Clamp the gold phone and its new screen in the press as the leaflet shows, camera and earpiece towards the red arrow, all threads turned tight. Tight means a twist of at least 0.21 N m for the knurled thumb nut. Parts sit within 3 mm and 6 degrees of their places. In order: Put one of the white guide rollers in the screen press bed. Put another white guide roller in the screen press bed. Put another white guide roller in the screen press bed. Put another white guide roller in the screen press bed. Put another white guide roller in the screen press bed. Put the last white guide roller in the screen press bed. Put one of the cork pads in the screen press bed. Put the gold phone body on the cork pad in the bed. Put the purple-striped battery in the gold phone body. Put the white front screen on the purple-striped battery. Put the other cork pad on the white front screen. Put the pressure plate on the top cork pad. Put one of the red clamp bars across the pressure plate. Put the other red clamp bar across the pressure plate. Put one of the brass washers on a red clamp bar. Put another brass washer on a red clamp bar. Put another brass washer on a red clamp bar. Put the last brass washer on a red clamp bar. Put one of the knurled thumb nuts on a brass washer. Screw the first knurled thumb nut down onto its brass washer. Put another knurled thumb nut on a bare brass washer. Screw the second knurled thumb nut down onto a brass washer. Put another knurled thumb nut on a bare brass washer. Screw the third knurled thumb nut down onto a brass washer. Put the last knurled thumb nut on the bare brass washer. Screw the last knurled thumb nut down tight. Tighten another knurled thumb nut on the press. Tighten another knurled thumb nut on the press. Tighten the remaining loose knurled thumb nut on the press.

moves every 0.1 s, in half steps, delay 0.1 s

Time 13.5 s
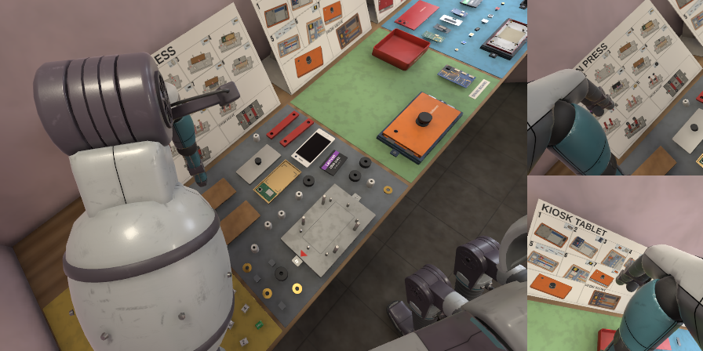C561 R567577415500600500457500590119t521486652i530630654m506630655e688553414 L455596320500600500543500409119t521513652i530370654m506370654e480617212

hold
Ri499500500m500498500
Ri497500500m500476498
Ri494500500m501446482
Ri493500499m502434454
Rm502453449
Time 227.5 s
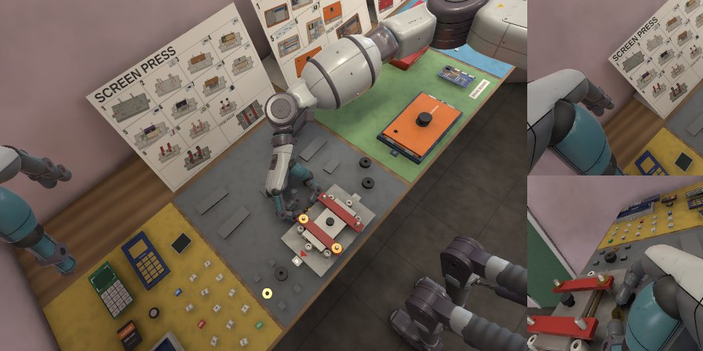C561 R510659312557559443428501430013t524535633i526582635m508554593e597602405 L421580283500600500543500410119t521514652i530370654m506370654e497554172

Rt500501500i500499500
Rt500505500i500496501
hold
Ri501496500
Ri501495500
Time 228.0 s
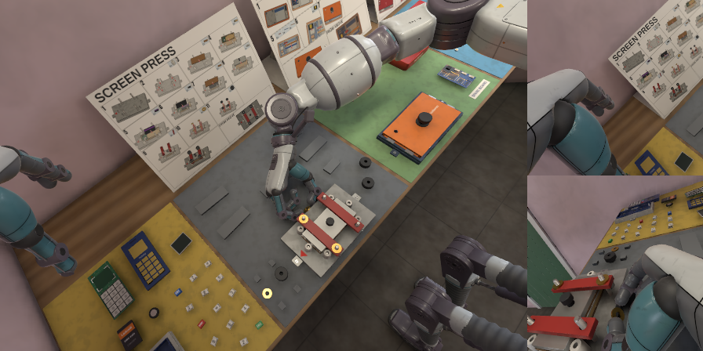C561 R510659312556559443428501430008t524538633i526579635m508554593e597603405 L421580283500600500543500410119t521514652i530370654m506370654e497554172

Ri501495500
Rt500502500i500496500
Rt500499500i499500500
Rt500502499i500498499m500500497
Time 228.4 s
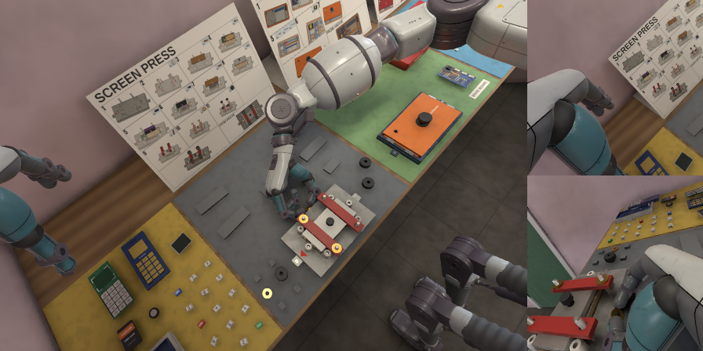C561 R510659312556559443428501430005t524539634i527575635m508554593e597603405 L421580283500600500543500410119t521514652i530370654m506370654e497554172

Rt500502498m500499496
Rt500504499i500496499m500500496
Rm500500496
Ri501496499m500500496
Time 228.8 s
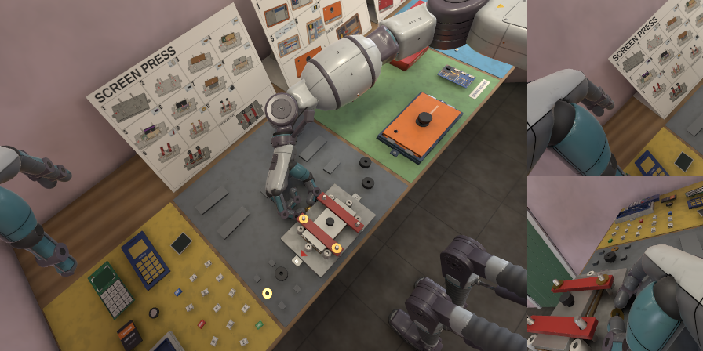C561 R510659312556559443428501430005t524539633i527574635m508554589e597603405 L421580283500600500543500410119t521514652i530370654m506370654e497554172

Rt501504498m500500496
Rm500500496
R500498500
R494484506m500501497e500508500
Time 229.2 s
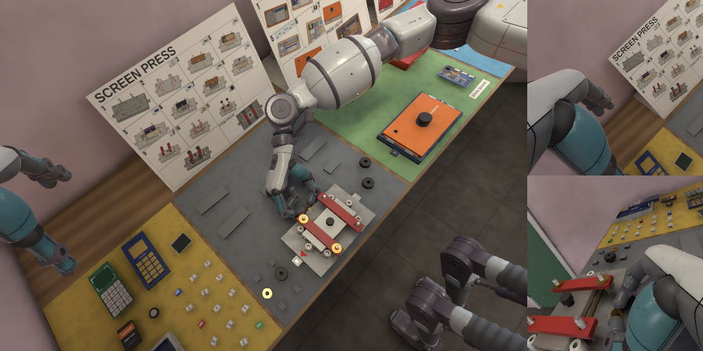C561 R510659312556559443428501430005t524539634i527574635m508554584e597603405 L421580283500600500543500410119t521514652i530370654m506370654e497554172

R489470511e504514502
R491468513506500506500e508510505
R497472510513500511500e515496511
R505472508518500519500
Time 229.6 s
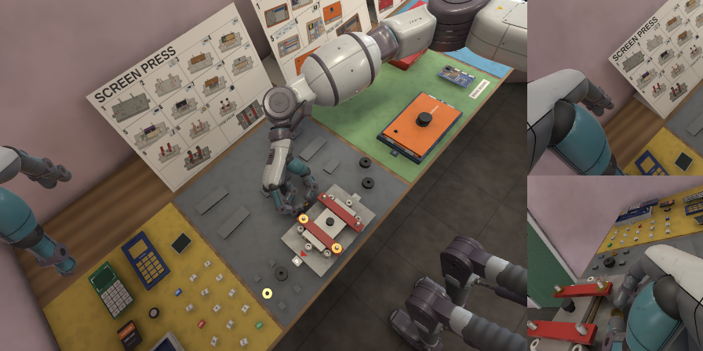C561 R508655314556561444428502430005t524539633i527574636m509555581e598604405 L421580283500600500543500410119t521514652i530370654m506370654e497554172

R508472505522500524500
R510472503526498526500
R512474501528498526500e519426517
R512476503528500526500e521420514
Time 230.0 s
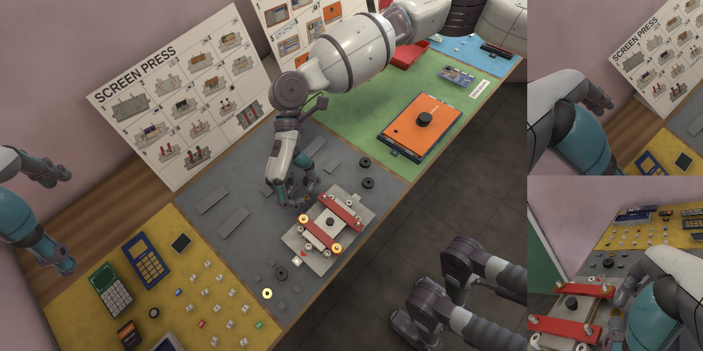C561 R509649316544579457428501430005t524539633i527574636m509555581e603592410 L421580283500600500543500410119t521514652i530370654m506370654e497554172

R512474503526500526500e523422512
R512474503526500526500e525422510
R514476501526500526500e520424504
R514480499526498526500e522416500
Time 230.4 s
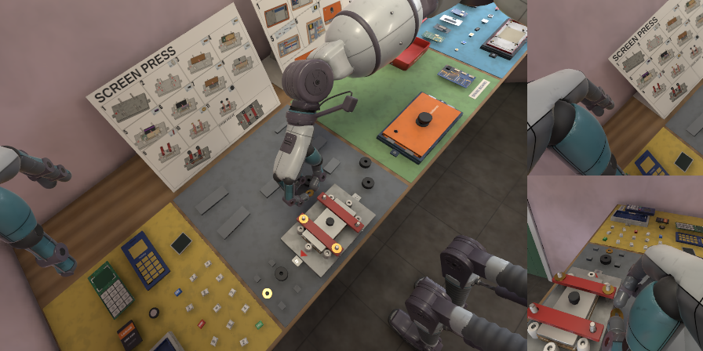C561 R511645317527593474428502431005t524539633i527574636m509555581e608575412 L421580283500600500543500410119t521514652i530370654m506370654e497554173

R516486497526498526500
R526496494526500526500
R537508489526500524500
R535508489520500521500e514416479
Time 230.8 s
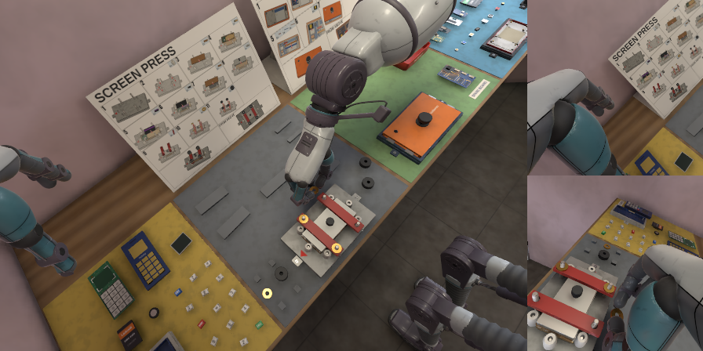C561 R514643317512599490428502431005t524539633i527574636m509555581e611562411 L421580283500600500543500410119t521514652i530370654m506370654e497553172

R527508490513498515500
R516506495
R504502500502500502500
hold
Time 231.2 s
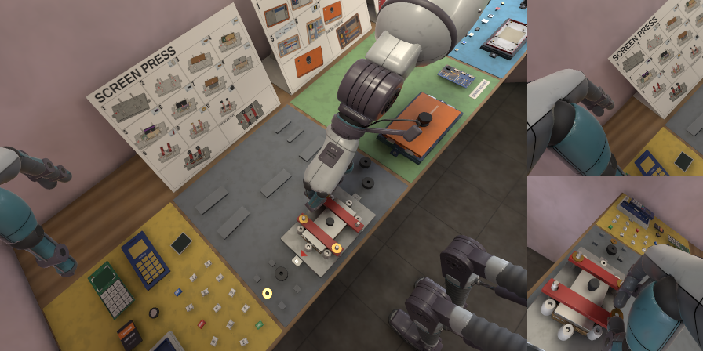C561 R519645316500600501428501430005t524539633i527574636m509555581e613549407 L421580283500600500543500410119t521514652i530370654m506370654e497554173

hold
hold
R500498498502500502500
R500500498504500504500
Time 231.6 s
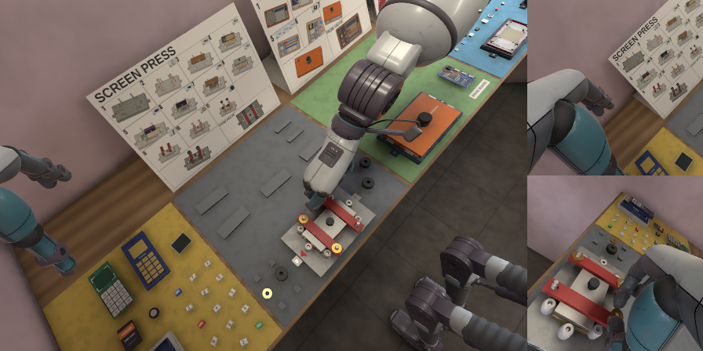C561 R519645316500600502428501430005t524539633i527574636m509555581e613549407 L421580283500600500543500410119t521514652i530370654m506370654e497554173

R502500498507500507500e497480488
R502502496509500511500e499482492
R502504496511500511500e500492498
R502506496509500509500
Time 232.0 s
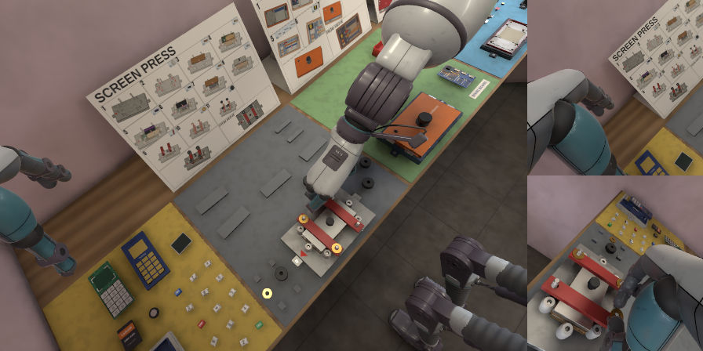C561 R519645315494600507428500431005t524539633i527574636m509555581e613546406 L421580283500600500543500410119t521514652i530370654m506370654e497554173

R502508498504500506500
R500510500
R500512500
R500512500
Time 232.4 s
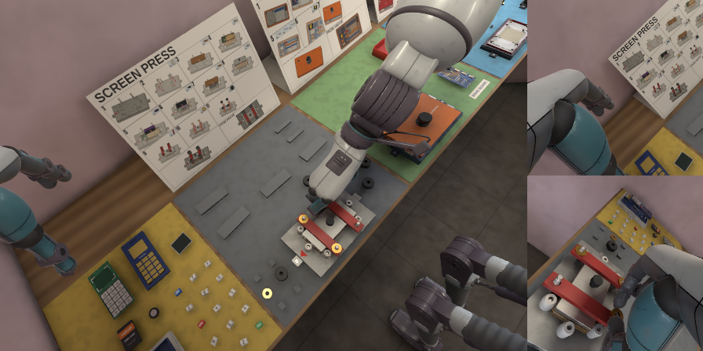C561 R519647315491599510428500431005t524539633i527574636m509555581e612546406 L421580283500600500543500410119t521514652i530370654m506370654e497554172

R500512500
R500508500
hold
hold
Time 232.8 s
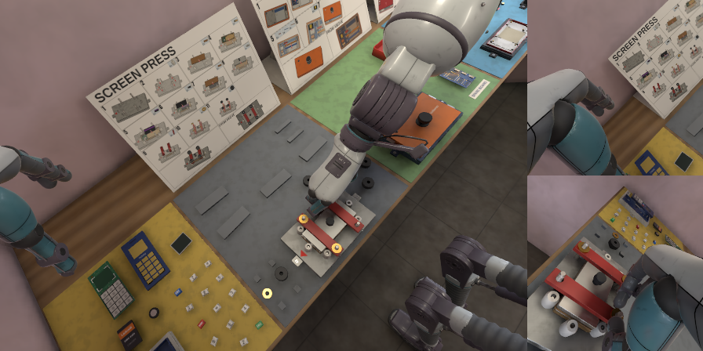C561 R519649315491599510428500431005t524539633i527574636m509555581e611548406 L421580283500600500543500410119t521514652i530370654m506370654e497554172

Rt500502499i500497498
Rt500501500i500499500
Rt500499500i500501500
hold
Rt500498500i500502500
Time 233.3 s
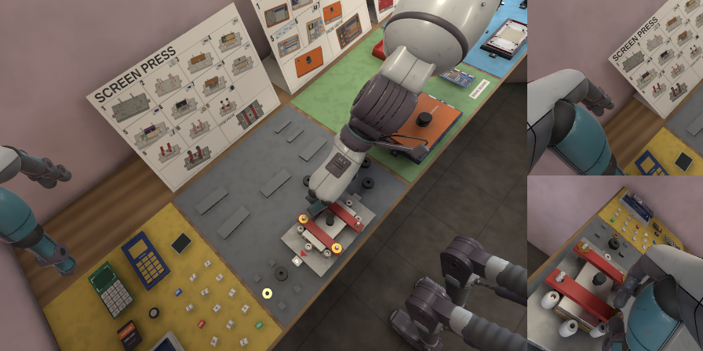C561 R519649315491599510428500431006t524539634i527574636m509555581e611548406 L421580283500600500543500410119t521514652i530370654m506370654e497554172

Rt500496500i499505500m500499505
Ri499506500m500500507
Rt500498500i499504500m500499509
Rm500500507
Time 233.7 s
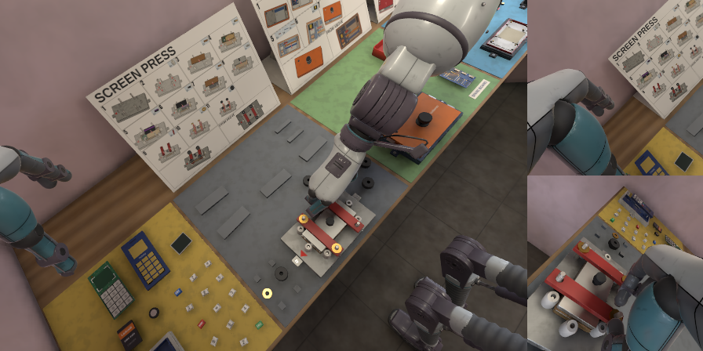C561 R519649315491599510428500431011t524536633i526579636m509554585e611548406 L421580283500600500543500410119t521514652i530370654m506370654e497554172

hold
R500496500i500501500
R500480500m500500501
R495468492500506500500
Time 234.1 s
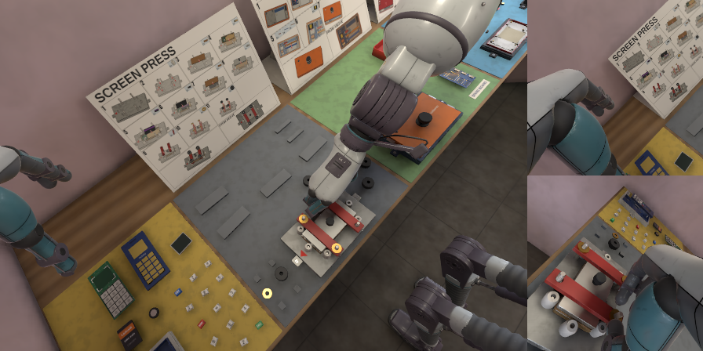C561 R519649315491599510428500431012t524535633i526581636m509554592e612547406 L421580283500600500543500410119t521514652i530370654m506370654e497554172

R482472471498520498500
R464490445494534496500
R446506422494536498500e419550466
R435518409496534498500e402566456
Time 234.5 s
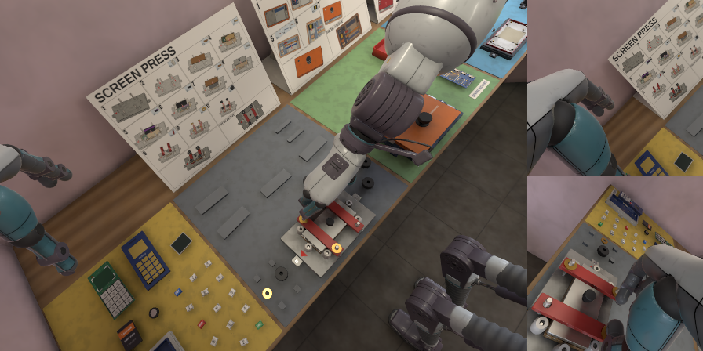C561 R516644310493599508419500441013t524535634i526582636m509554593e607545402 L421580283500600500543500410119t521514652i530370654m506370654e497554173

R432524405496536498500e395558436
R432524401494540500500e397542422
R434524399494540500500e400578424
R434524401494540500500e407634435
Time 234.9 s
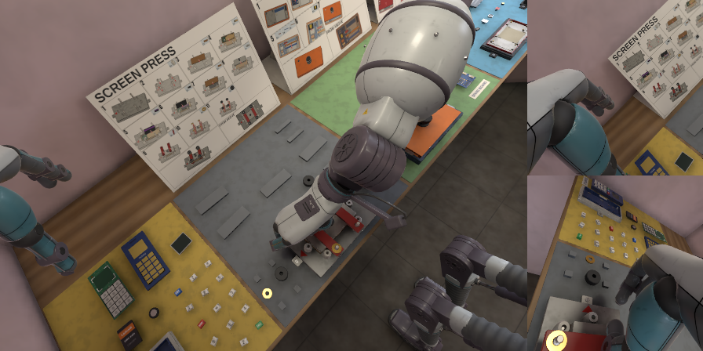C561 R500649288498600505405500468013t524535634i526582636m509554593e581561386 L421580283500600500543500410119t521514652i530370654m506370654e497554173

R434526407494540500500e414662431
R439522417496536500500e430650425
R455518433498528500500e448618430
R470514454498520502500e468586446
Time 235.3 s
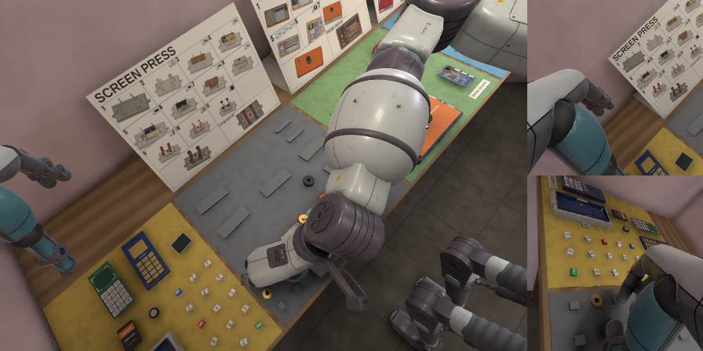C561 R489653271501600501400501491013t524535634i526582636m509554593e569585375 L421580283500600500543500410119t521514652i530370654m506370654e497554173

R486506477e486544473
hold
R500500500
R500502500500500500500
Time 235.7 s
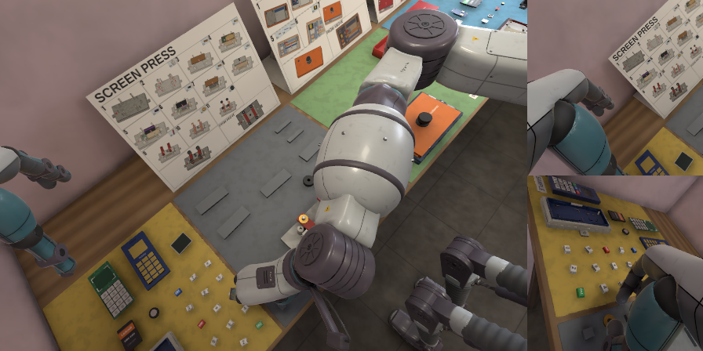C561 R485654265500600500400500500013t524535634i526582636m509554593e565596368 L421580283500600500543500410119t521514652i530370654m506370654e497554172

R500504500
R498518502498500498500e504538502
R496532504e508566503
R498540504498500498500e506556500
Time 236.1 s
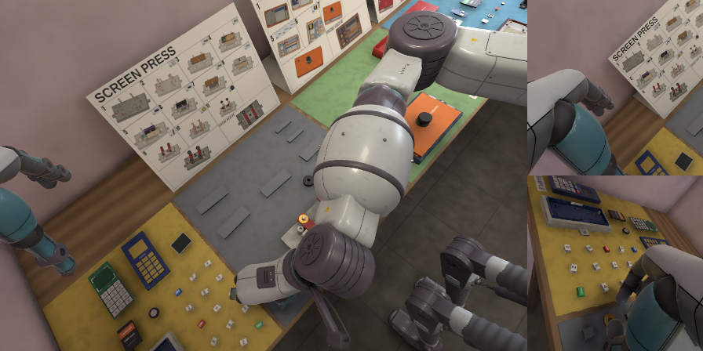C561 R485657265501600499400501500013t524535634i526582636m509554593e565603368 L421580283500600500543500410119t521514652i530370654m506370654e497554172

R500536502e504532500
R500520500
hold
hold
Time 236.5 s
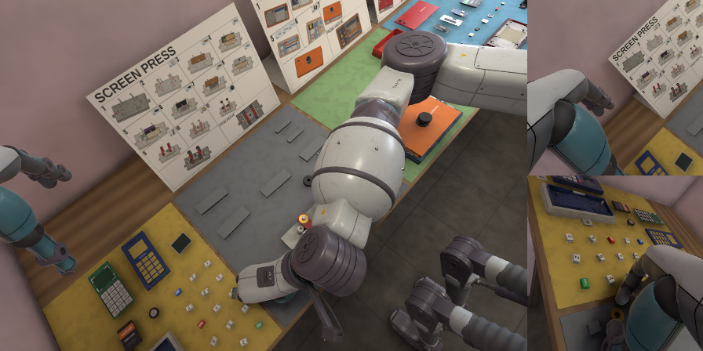C561 R484662265501600498400501500013t524535634i526581635m509554593e566607368 L421580283500600500543500410119t521514652i530370654m506370654e497554173

Rt500504500i500497501
Rt500505500i500496501
Ri500496501
Ri501496501
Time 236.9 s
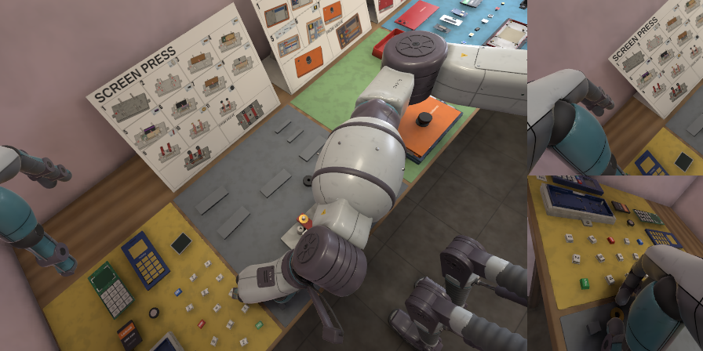C561 R484662265501600498400501500008t524538633i526579635m509554593e566607368 L421580283500600500543500410119t521514652i530370654m506370654e497554173

Ri501496501
Rt500502500i500496501
Rt500499499i499500500
Rt500501498i500499499m500500499
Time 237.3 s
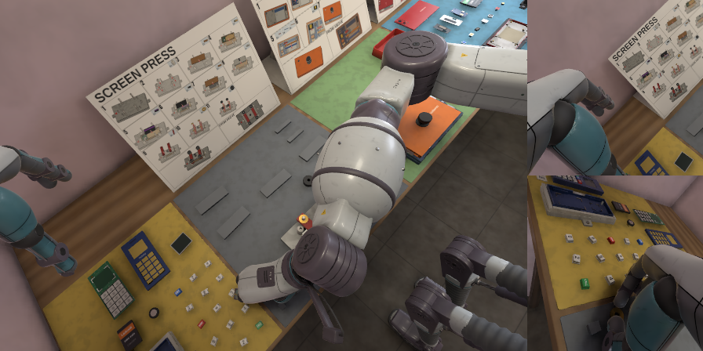C561 R484662265501600498400501500005t524540634i527575635m509554593e566607368 L421580283500600500543500410119t521514652i530370654m506370654e497554173

Rt500503498i500498499m500499496
Rt500502499
Rt500503499i500497500m500500496
Rm500500496
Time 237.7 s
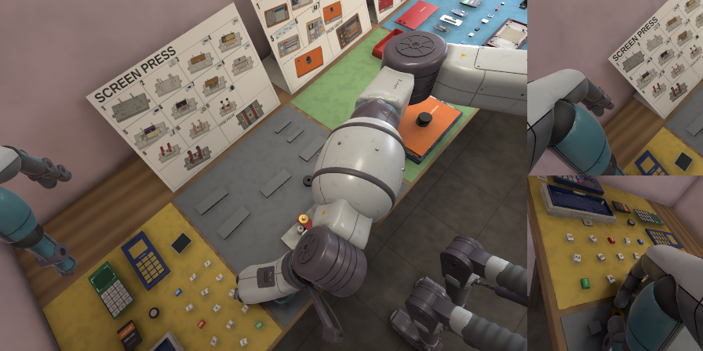C561 R484662265501600498400501500005t524539633i527575634m509553589e566607368 L421580283500600500543500410119t521514652i530370654m506370654e497554173

Rm500500496
Rm500500496
hold
R500494500m500501497
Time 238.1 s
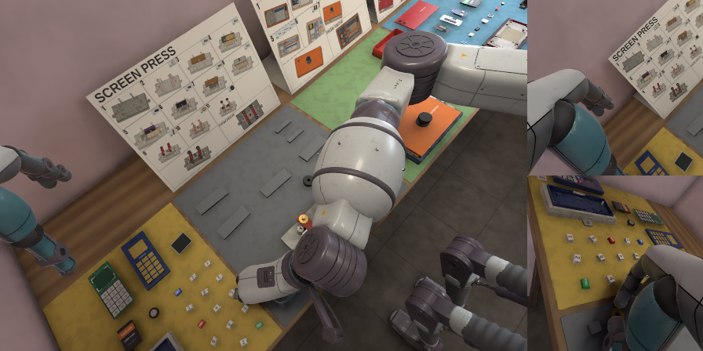C561 R484662265501600498400501500005t524539633i527575635m509554584e566607368 L421580283500600500543500410119t521514652i530370654m506370654e497554173

R500474500500496500500
R519458511500486500500
R547452530500474500500e533472558
R572454550500468500500t500502500m500500501e553472584
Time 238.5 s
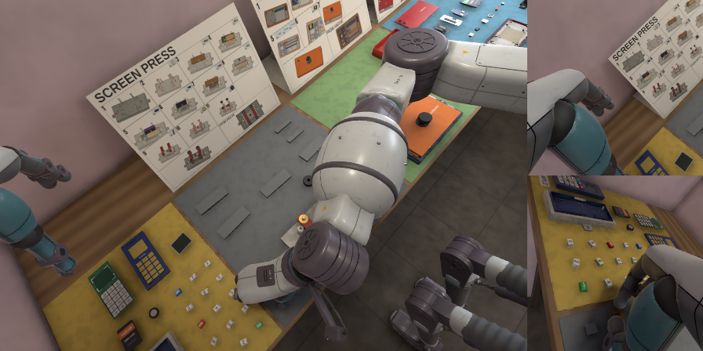C561 R485657266501600499400501496005t524540633i527575635m509555582e567605370 L421580283500600500543500410119t521514652i530370654m506370654e497554173

R591460563500468500500m500500502e568476597
R602464566500466500500t500503499e578482600
R604464566500464500500t501504499i501497499e586482597
R604466568500464498500i501496498m500500499e594482595
